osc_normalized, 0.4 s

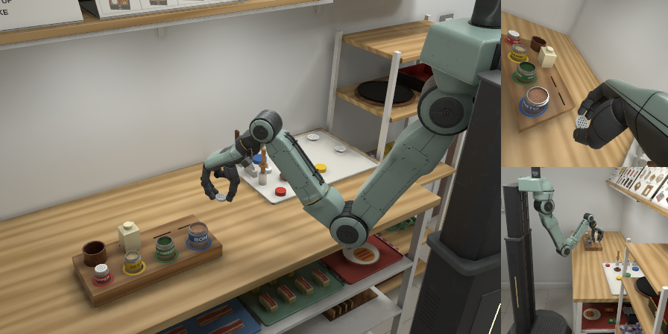R 453 387 135, 1 -1 -100, 72 69 0, 29, tips 20 30 149, 31 77 150, 8 79 150, -13 50 74. Base. Camera -670 796 928, 79 -35 -51, -40 -92 2

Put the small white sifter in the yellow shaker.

[-0.198, 0.550, 0.063, 0.004, 0.003, 0.158, 0.75, 0.000, 0.000, 0.000, 0.000, 0.000, 0.000, 0.000, 0.000, 0.000, 0.000, 0.000, 0.000, 0.000, 0.000, 0.000]
